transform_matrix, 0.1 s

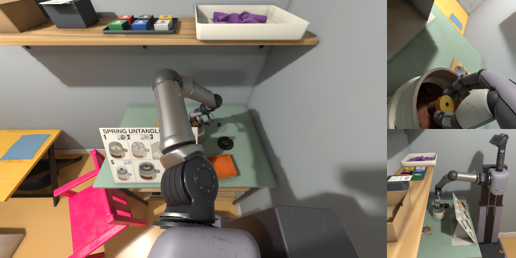R 86 -574 115, 0 0 -100, 99 -17 0, 24, tips 13 21 104, 20 57 105, 5 57 105, -8 34 55. Base. Head -86 52. Camera 56 -77 693, 5 -62 -78, -100 -7 0
matrix: 0.171 0.985 -0.003 0.086 0.985 -0.171 0.001 -0.574 0.001 -0.003 -1.000 0.115; gripper: 0.024; thumb: 0.013 0.021 0.104; index: 0.020 0.057 0.105; middle: 0.005 0.057 0.105; ring: -0.008 0.034 0.055
base: 0.000 0.000 0.000
head: -1.497 0.900

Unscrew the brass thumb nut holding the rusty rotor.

matrix: -0.432 0.902 -0.002 0.085 0.902 0.433 0.001 -0.576 0.002 -0.001 -1.000 0.115; gripper: 0.007; thumb: 0.013 0.033 0.101; index: 0.019 0.053 0.104; middle: 0.005 0.053 0.104; ring: -0.008 0.034 0.052
